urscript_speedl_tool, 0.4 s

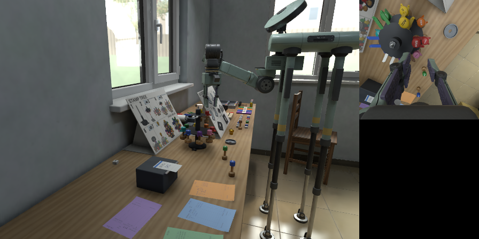R 155 199 1083, 0 100 0, 98 0 18, 34. Base. Camera 436, 0 25 97, 100 0 0

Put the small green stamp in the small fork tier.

speedl(in_tool([-0.119, 0.021, 0.035, -0.01, 0.00, 0.00]), a=5)
rq_move(174)
set_base([0.000, 0.000, 0.000])
